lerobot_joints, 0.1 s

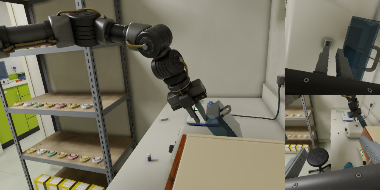R joints 69 44 -33 138 -55 14 -89, 382 -64 455, 2 95 -30, 97 5 23, 110. L joints 102 53 -121 68 -53 -7 -160, 656 600 178, 41 25 -88, 91 0 42, 16. Torso joints 883. Camera 702 9 433, -36 89 -27, 93 35 -10
{"right_j1.pos": 69.5, "right_j2.pos": 44.1, "right_j3.pos": -33.2, "right_j4.pos": 138.1, "right_j5.pos": -55.1, "right_j6.pos": 14.0, "right_j7.pos": -88.6, "right_grip.pos": 100, "left_j1.pos": 101.9, "left_j2.pos": 53.3, "left_j3.pos": -121.4, "left_j4.pos": 68.1, "left_j5.pos": -52.9, "left_j6.pos": -6.6, "left_j7.pos": -160.1, "left_grip.pos": 14, "t1.pos": 882.8}

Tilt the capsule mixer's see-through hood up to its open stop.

{"right_j1.pos": 69.4, "right_j2.pos": 44.1, "right_j3.pos": -33.2, "right_j4.pos": 138.1, "right_j5.pos": -55.1, "right_j6.pos": 14.1, "right_j7.pos": -88.6, "right_grip.pos": 100, "left_j1.pos": 101.1, "left_j2.pos": 49.3, "left_j3.pos": -121.3, "left_j4.pos": 60.6, "left_j5.pos": -52.5, "left_j6.pos": -3.1, "left_j7.pos": -162.0, "left_grip.pos": 14, "t1.pos": 882.8}
